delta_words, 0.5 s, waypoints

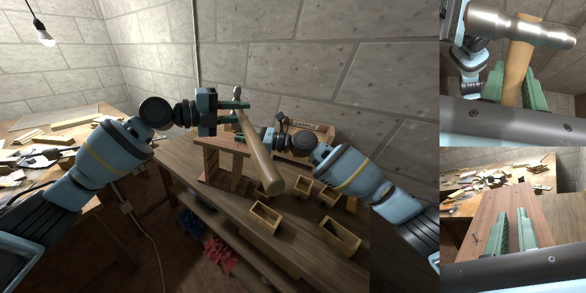R 69 276 463, -91 11 39, 40 0 92, 13. L 62 140 363, 98 3 18, 4 -100 -5, 23. Base. Head -4 35. Camera 1334, 0 57 82, 100 0 0

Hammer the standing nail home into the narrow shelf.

R down 14 tipnear 1 tipright 2 L left 23 near 16 tipaway 18 ccw 5 tipleft 8 close 23 B500500500 E501500
